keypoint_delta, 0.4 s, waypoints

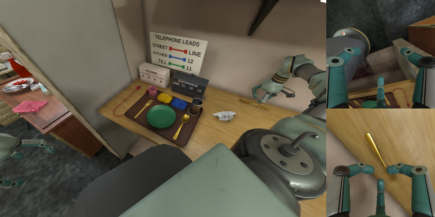R 601 477 493, 4 100 7, -100 4 4, 31, tips 0 -24 133, 20 12 132, -21 12 133. L -452 395 107, 0 100 0, -94 0 33, 101, tips 0 59 147, 51 -30 147, -51 -29 147. Base. Head -31 49. Camera 1327, 0 75 66, 100 0 0

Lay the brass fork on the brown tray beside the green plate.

R500542500504500499495500499t500500500i500500500m500500500 L500500500496500501504500498i501500500m499500500 B500500500 E501500
